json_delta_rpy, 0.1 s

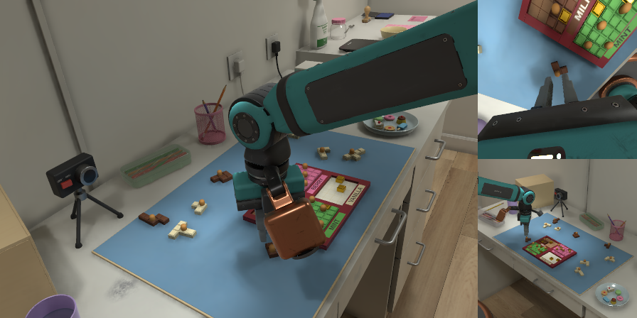R 594 3 61, 0 0 -100, -69 -73 0, 20. Camera 261 430 527, 59 -64 -50, -77 -64 -9

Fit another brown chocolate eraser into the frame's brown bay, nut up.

{"arm": {"position": {"x": -0.1, "y": 0.3, "z": -2.0}}}
